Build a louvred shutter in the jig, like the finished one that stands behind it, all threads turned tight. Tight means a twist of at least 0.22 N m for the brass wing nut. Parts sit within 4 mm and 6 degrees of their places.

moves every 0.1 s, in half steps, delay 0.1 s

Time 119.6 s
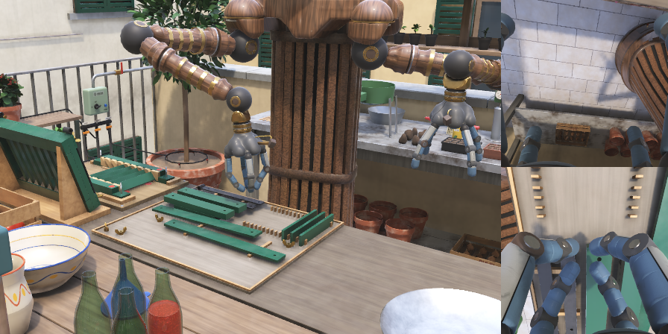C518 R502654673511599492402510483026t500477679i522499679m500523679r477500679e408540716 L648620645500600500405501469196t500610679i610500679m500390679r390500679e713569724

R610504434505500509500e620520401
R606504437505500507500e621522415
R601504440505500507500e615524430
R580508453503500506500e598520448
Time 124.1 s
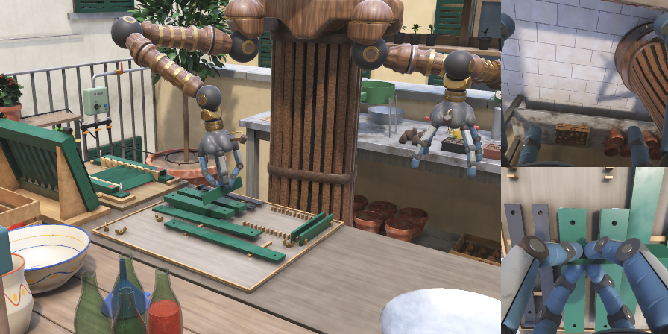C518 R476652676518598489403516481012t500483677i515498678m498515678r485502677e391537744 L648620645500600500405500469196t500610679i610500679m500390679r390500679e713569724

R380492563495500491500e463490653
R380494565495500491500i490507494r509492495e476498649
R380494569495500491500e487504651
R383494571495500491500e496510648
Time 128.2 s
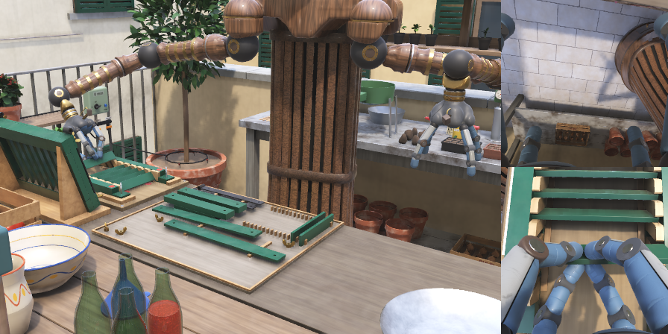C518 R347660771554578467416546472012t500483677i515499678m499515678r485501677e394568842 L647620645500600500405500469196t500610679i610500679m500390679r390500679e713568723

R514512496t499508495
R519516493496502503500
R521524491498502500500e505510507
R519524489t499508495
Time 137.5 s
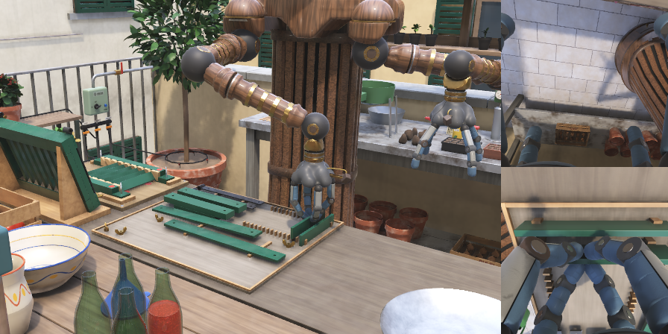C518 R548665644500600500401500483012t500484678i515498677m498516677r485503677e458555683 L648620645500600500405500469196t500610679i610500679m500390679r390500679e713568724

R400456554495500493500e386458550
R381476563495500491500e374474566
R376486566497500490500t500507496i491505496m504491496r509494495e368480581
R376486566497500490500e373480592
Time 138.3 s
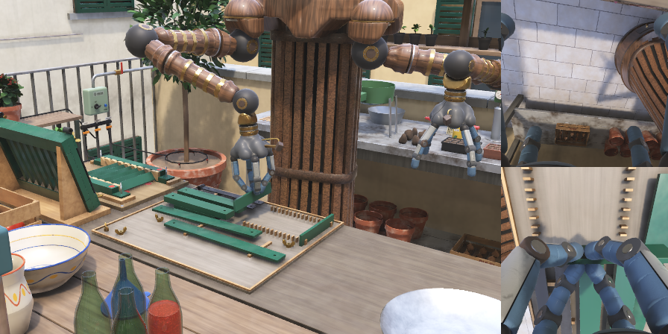C518 R505654667512599492402510482012t500484678i515499677m498516677r485502677e407541717 L648620645500600500405500469196t500610679i610500679m500390679r390500679e713569724

R384488565495500493500e424482636
R386490564495500493500e431482645
R386492564497500492500i491506495m506491495r509491495e446480647
R386492566497500492500e458480651
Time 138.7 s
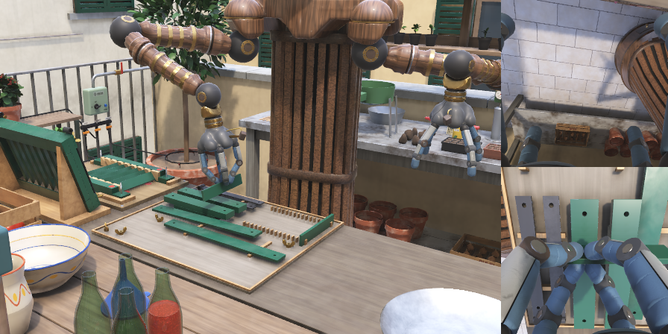C518 R476651683519597488403517482012t500484678i515499677m498516677r485502677e389536749 L648620645500600500405500469196t500610679i610500679m500390679r390500679e713569724

R386492568495500491500e471482657
R385492570495498491500e482484660
R383496573495498493500e495494652
R383496573495500493500e506502647
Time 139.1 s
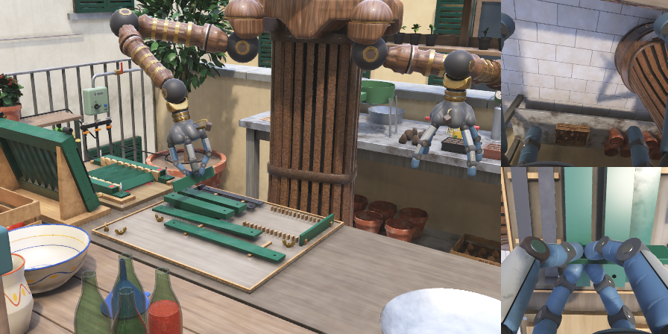C518 R451649697526595484405523480012t500484678i515499677m498516677r485502677e382532785 L648620645500600500405500469196t500610679i610500679m500390679r390500679e713569724

R385496574497500490500i491507495m507491495e514512645
R385498576497500490500e522522630
R387500576495500491500e527528621
R387500576495498493500e531532605
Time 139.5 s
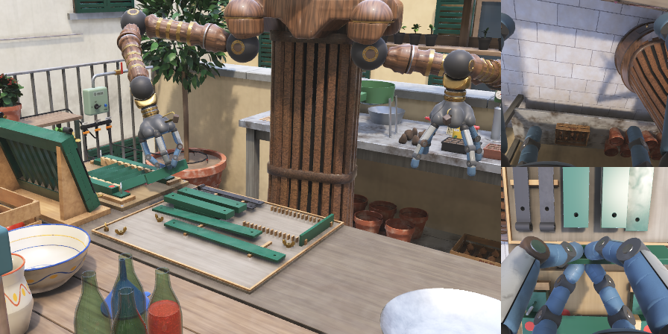C518 R425648714533592480407529480012t500484678i515499677m498516677r485502677e385535818 L648620645500600500405500469196t500610679i610500679m500390679r390500679e713569724

R388500578495498493500e530536589
R390500578495500493500e531536578
R390502580495500493500t499508496i491508495m508491495e526534559
R392506582497500490500e523538547
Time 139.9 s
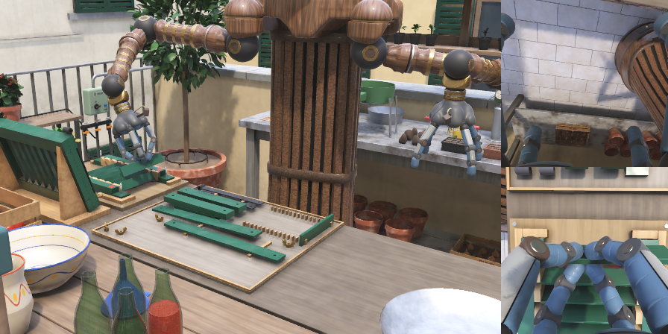C518 R403648729539589477409534478012t500484678i515499677m498516677r485502677e392542841 L648620645500600500405500469196t500610679i610500679m500390679r390500679e713568723

R390504582497500492500e517534532
R392506582497498492500e511536521
R392506582495498493500e503532506
R392506582495500493500e495530493
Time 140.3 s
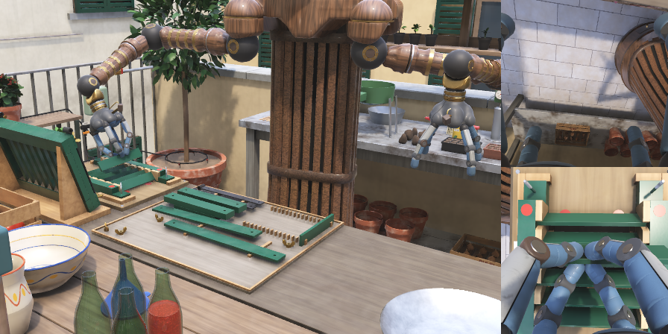C518 R376649749546585473412540476012t500484678i515499677m499516677r485502677e397551849 L647620645500600500405500469196t500610679i610500679m500390679r390500679e713568723

R392504580497500492500e489532481
R392504580497498492500e479530463
R401510574497498494500e476532455
R412518565499498496500e472534443
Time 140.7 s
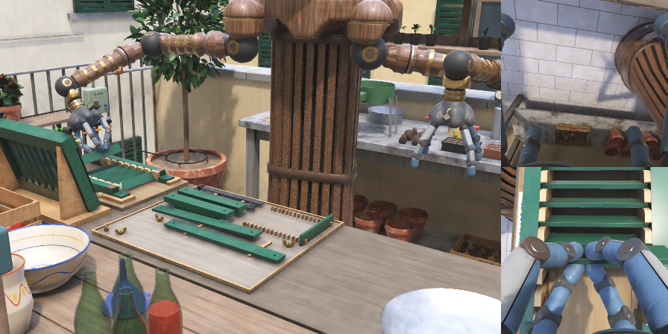C518 R355650765551580469414545474012t500484678i515499677m499516677r485502677e395559846 L647620645500600500405500469196t500610679i610500679m500390679r390500679e713569723

R436526547499500496500
R465530523
R487528508
R500512500504498501500
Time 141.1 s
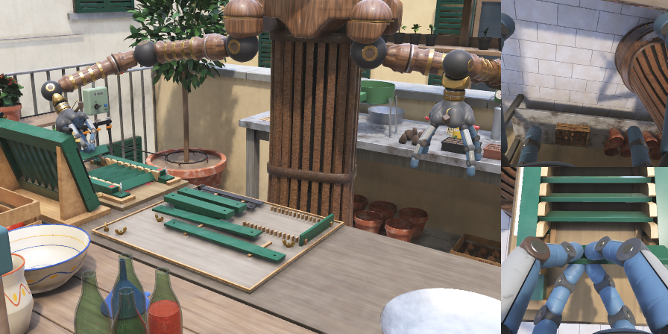C518 R337655778555576466417548473012t500484678i515499677m499516677r485502677e391567837 L647620645500600500405500469196t500610679i610500679m500390679r390500679e713569723

hold
Rt499508495m509491495
hold
hold
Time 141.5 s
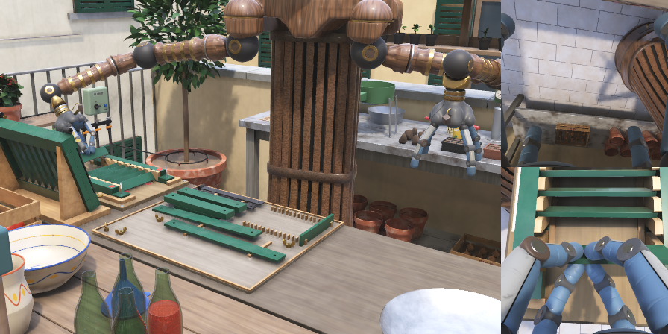C518 R337657778555577468417548473012t500484678i515499677m499516677r485502677e391568835 L647620645500600500405500469196t500610679i610500679m500390679r390500679e713568723

hold
R502498500
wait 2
R506500499498500498500
R510502497495500497500
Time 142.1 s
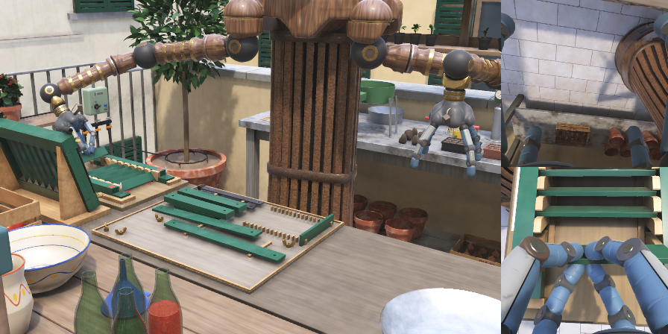C518 R337657778555577468417548473012t500484677i515499677m499516677r485502677e390568835 L647620645500600500405500469196t500610679i610500679m500390679r390500679e713568723

R512506496
R512508496
R507506495
R503504494
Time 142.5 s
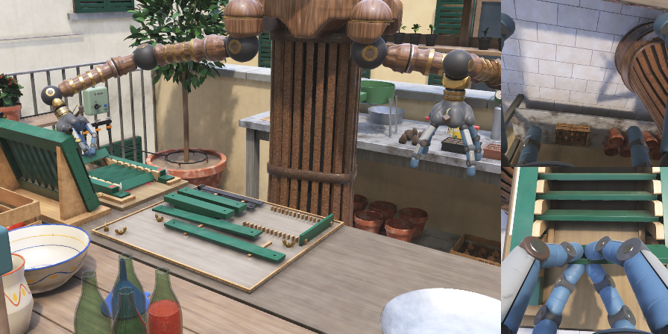C518 R339658777556576467417549472012t500484677i515499677m499516677r485502677e391570836 L647620645500600500405500469196t500610679i610500679m500390679r390500679e713568723

R505506493496502503500
R510510497495506505500
R516512498
R517514494496502503500e506502513
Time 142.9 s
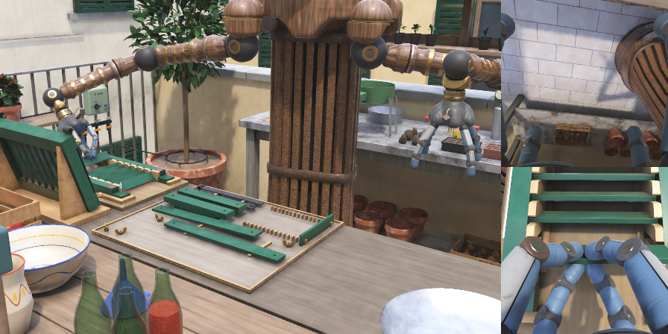C518 R340661776554576464416547473012t500484677i515499677m499516677r485502677e392571838 L647620645500600500405501469196t500610679i610500679m500390679r390500679e713568723

R519522491
R521524491
R519522489
R515516492
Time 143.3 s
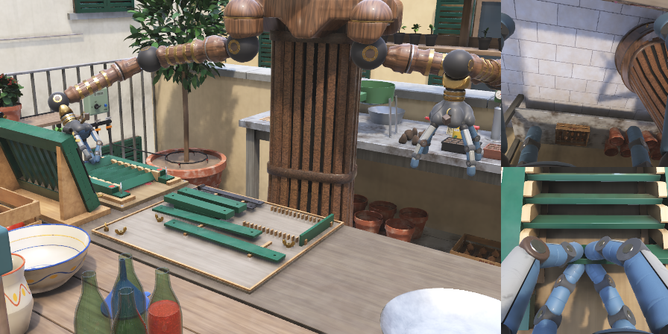C518 R344666773553576462415546473012t500484677i515499677m499516677r485502677e394573840 L647620645500600500405500469196t500610679i610500679m500390679r390500679e713569723

R510510497
R506504499
R504500499
Rt499505497i495506497m506495497r505493497
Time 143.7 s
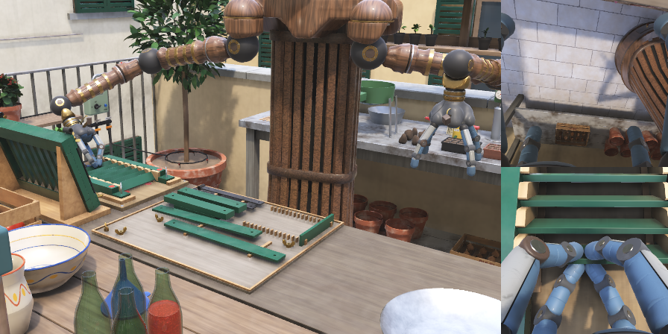C518 R346668772553576462415546473012t500484677i515499677m499516677r485502677e394574841 L647620645500600500405500469196t500610679i610500679m500390679r390500679e713569723

Rt499505497
Rt499506497
Rt499504498i496504498m504496498r504496498
Rt500501499i498502499m502498499r501498499
R500496502t500499500i501500500m500501500r499500500
Rt500499500
R500496502t500498500i502501500m501502500r498499500
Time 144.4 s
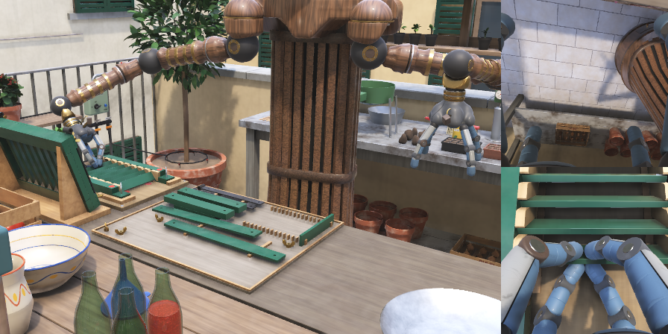C518 R346668772553576462415546473013t500483678i515499678m498517678r484502677e394574841 L647620645500600500405500469196t500610679i610500679m500390679r390500679e713569723

R501494504t500498500i503501500m501503500r498499500
R499492504t500497500i503501500m501503500r497499500
R495488507
R493484507t500499500i502500500
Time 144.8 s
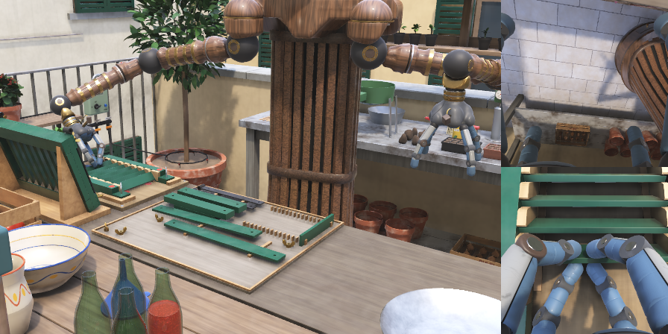C518 R345668772553576462415546473019t500480678i518499678m498520678r481502678e394574841 L647620645500600500405500469196t500610679i610500679m500390679r390500679e713569723

R495472507t500499501i503500501m501501501r498499501
R502460502t500499501i503501501m501502501r498499501e499472508
R532450483502500502500t500498501r498499501e506456527
R564448463505500505500t500499500e519450548
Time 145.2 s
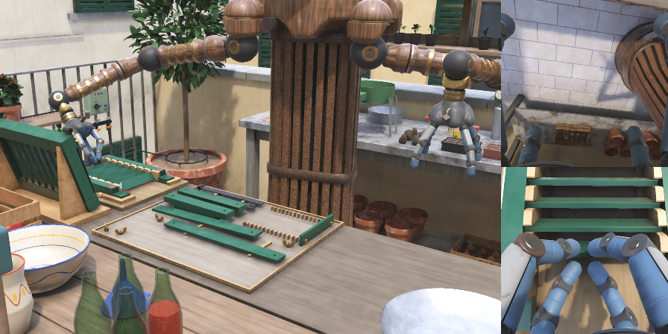C518 R344662773553576462415546473023t500479679i521499678m499521678r479501678e394571842 L647620645501600500405501469196t500610679i610500679m500390679r390500679e713568723

R591464445505500507500e525448551
R608482435505500509500r499499500e515430532
R615492430505500507500e504422514
R615492430505500507500e500432500
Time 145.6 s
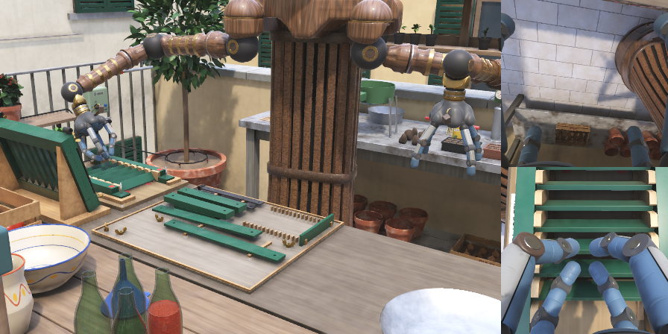C518 R362655762548581466413542475025t500478679i522500678m499522679r478501679e398557851 L647620645501600500405500469196t500610679i610500679m500390679r390500679e713569723

R615492430505500507500e497448492
R615494430505500507500e494456487
R615492430503500508500e486454470
R615492430503500508500
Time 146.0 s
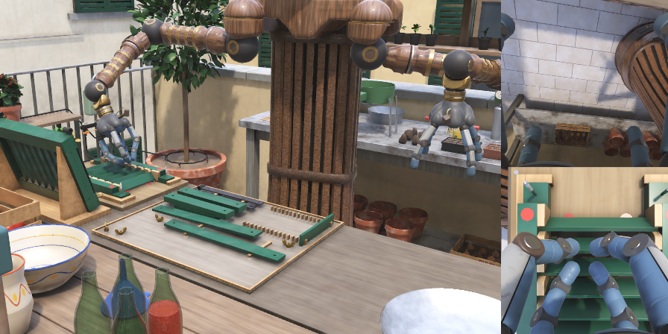C518 R387654746543585470410537477025t500478679i522500678m499522679r478500678e397544849 L647620645500600500405501469196t500610679i610500679m500390679r390500679e713569723

R613494430505500509500
R613496430505500509500e468450418
R613494430505500507500e466448400
R613494430505500507500e469446377
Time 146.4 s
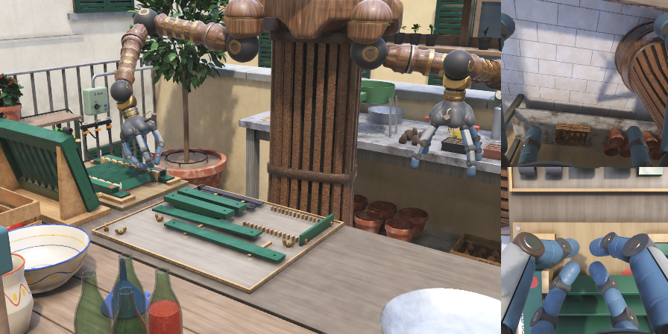C518 R411653730537589474408532478025t500478679i522500678m499522679r478500678e391532835 L647620645500600500405501469196t500610679i610500679m500390679r390500679e713569723

R612494432505500507500
R612496434505500507500e475492380
R612496434505500507500e472546401
R610496432505500507500e478552384
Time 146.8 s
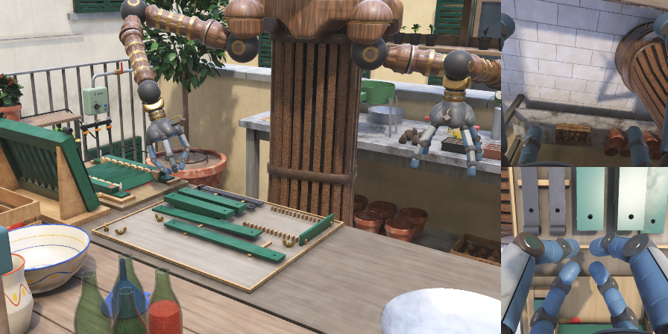C518 R436653715531593479406527480025t500478679i522500678m499522679r478500678e385524807 L648620645500600500405501469196t500610679i610500679m500390679r390500679e713569723

R610498432505500509500
R611500430505500509500
R611500430505500507500e514532341
R608498435505502507500e530530340
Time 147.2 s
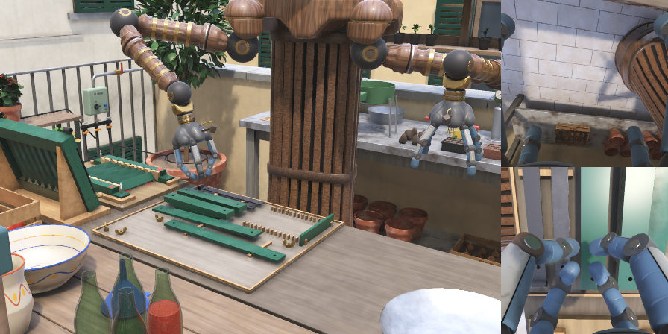C518 R458652701525595483404522480025t500478679i522500678m499522679r478500678e382533777 L647620645501600500405501469196t500610679i610500679m500390679r390500679e713569723

R606498437505502507500e545530342
R606500437503500508500e559526344
R606500435503500508500e570522351
R606502435505500507500e582524360
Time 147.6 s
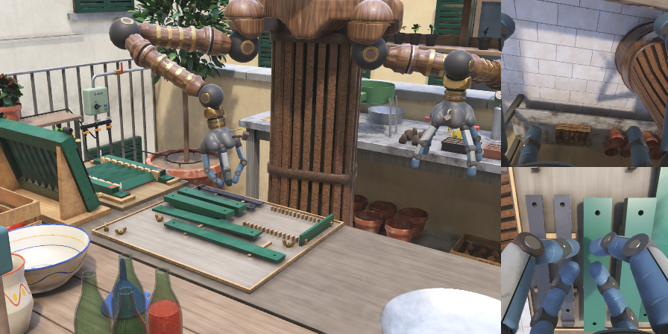C518 R485653684518597487403516482025t500478679i522500678m500522679r478500678e391539742 L648620645500600500405501469196t500610679i610500679m500390679r390500679e713569724

R608502435505500507500e591520368
R608502435505500509500e604516375
R610502432505498509500e609514386
R612502432503498508500e615518399
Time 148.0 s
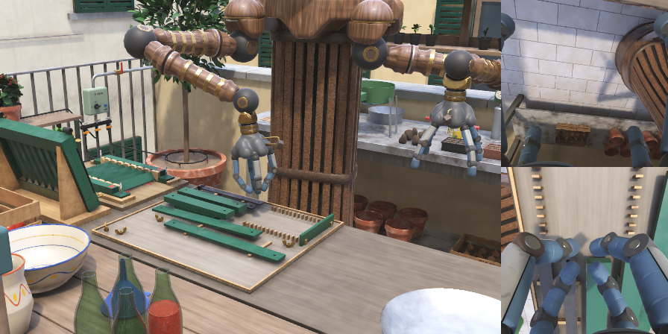C518 R506653671513599492402511483025t500478679i522500678m500522679r478500678e412543712 L648620645500600500405501469196t500610679i610500679m500390679r390500679e713568724

R610500432503500508500e621518411
R610502432505500507500e628518420
R608502435505500507500e628520432
R602506437503500508500e626524444
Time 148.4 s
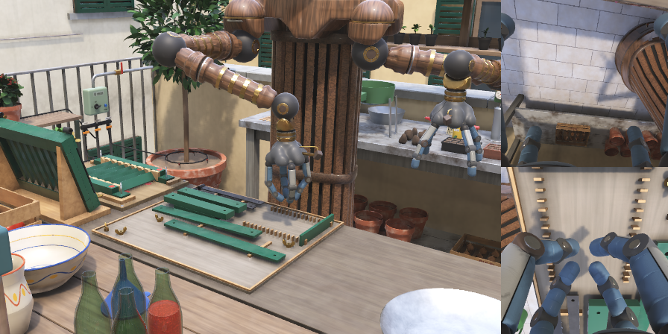C518 R533654653505600498402505483025t500478679i522500678m500522679r478500678e439547691 L648620645500600500405500469196t500610679i610500679m500390679r390500679e713569724

R578510451501500506500
R547516471501500504500
R518514487
R504506497
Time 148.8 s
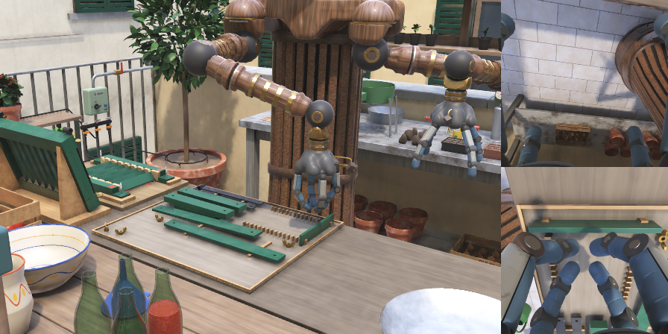C518 R551657642500600501402500483025t500478679i522500678m500522679r478500678e461552682 L648620645500600500405500469196t500610679i610500679m500390679r390500679e713569723

hold
hold
R498498502
hold
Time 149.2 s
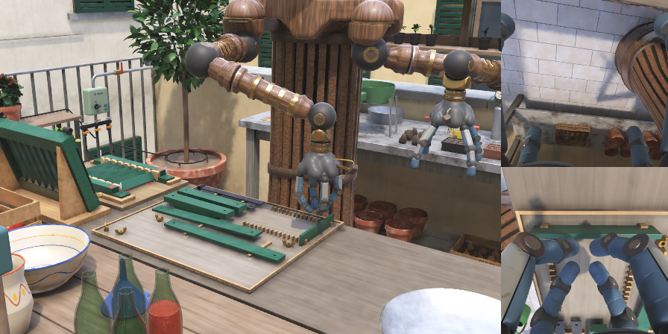C518 R552658641500600501402500483025t500478679i522500678m500522679r478500678e462553682 L648620645500600500405500469196t500610679i610500679m500390679r390500679e713569723

hold
R497498505
hold
R496498503
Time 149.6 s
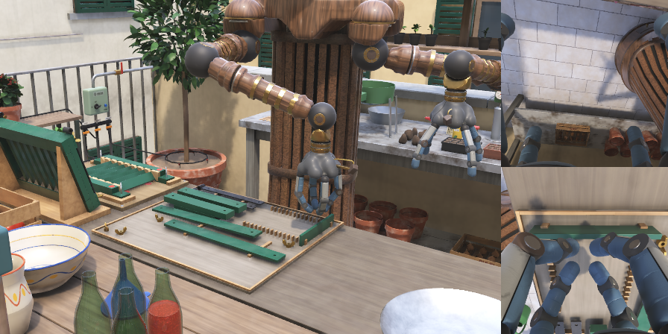C518 R552658641500600501402500483025t500478679i522500678m500522679r478500678e462553682 L648620645500600500405500469196t500610679i610500679m500390679r390500679e713569724

hold
hold
R510510497
R519524491
